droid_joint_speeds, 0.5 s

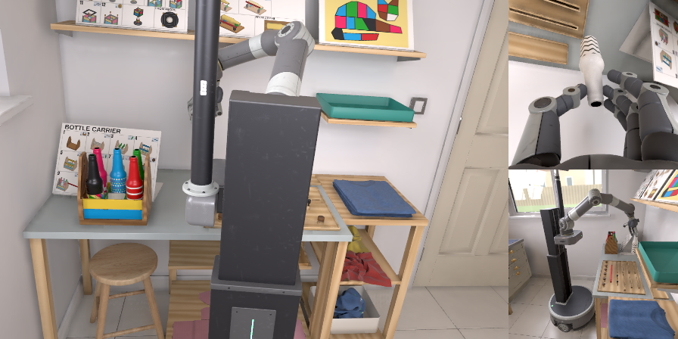R joints 19 52 60 87 -70 57 -70, 722 249 328, 30 19 -93, -32 94 9, 24, tips 0 -22 174, 30 32 178, 0 25 179, -30 33 178. Torso joints 845. Base. Camera -971 51 814, 92 -2 -38, 1 -100 9

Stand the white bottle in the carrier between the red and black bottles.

[-0.01, -0.22, 0.25, 0.19, 0.13, 0.11, -0.16, 0.94, 0.000, 0.000, 0.000, 0.000, 0.000, 0.000, 0.000, 0.000, 0.000, 0.000, 0.000, 0.000, 0.000, 0.000, 0.000, 0.000]
